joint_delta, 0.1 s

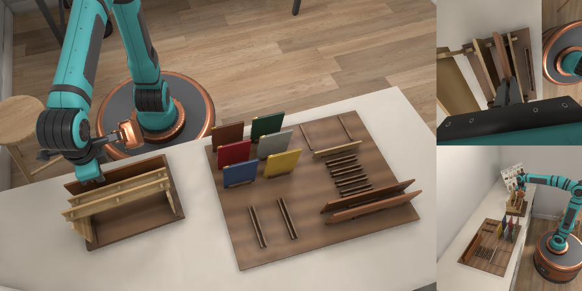R joints 30 -6 105 0 81 -112, 525 -269 150, 0 0 -100, -99 14 0, 5. Base. Camera 998 -154 930, -45 23 -86, 47 88 -1

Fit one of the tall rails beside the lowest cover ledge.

R501499507501494499495 B500500500
